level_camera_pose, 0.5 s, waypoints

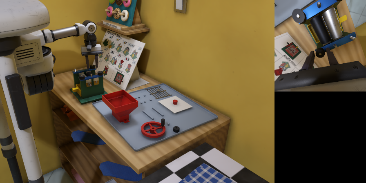R -257 547 1392, 0 100 0, -95 0 -30, 39. Base. Camera 693, 0 46 89, 100 -1 0
R436637598500600500405500470039 B500500500

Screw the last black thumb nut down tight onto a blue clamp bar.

R444628590500600500415500447042
